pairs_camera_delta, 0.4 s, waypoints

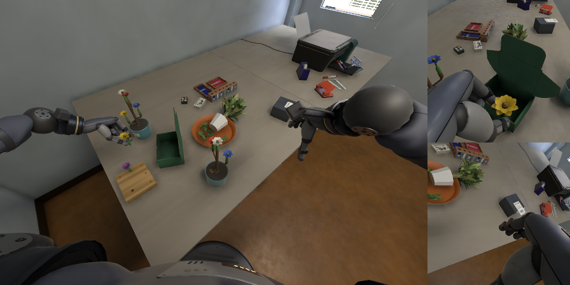R 236 -9 457, 0 62 79, 12 -78 61, 96, tips 15 -12 123, 21 106 124, 4 106 125, -13 107 122, -28 104 102. L -319 -8 593, 56 67 49, -37 73 -58, 0, tips 15 -35 124, 16 -55 125, 7 -45 63, -10 -43 56, -22 -42 51. Base. Camera 682, 0 -62 -79

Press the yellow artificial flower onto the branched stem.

R: position x=+0 y=+0 z=+0 | L: position x=+126 y=-62 z=-51 rotation rx=+0.2 ry=-6.5 rz=-8.2 thumb thumb_x=+1 thumb_y=-13 thumb_z=-5 index index_x=+2 index_y=+14 index_z=-5 middle middle_x=+0 middle_y=+0 middle_z=+0 ring ring_x=+0 ring_y=+0 ring_z=+0 little little_x=+1 little_y=+1 little_z=+0 | base forward=+0 left=+0 turn_left=+0.0
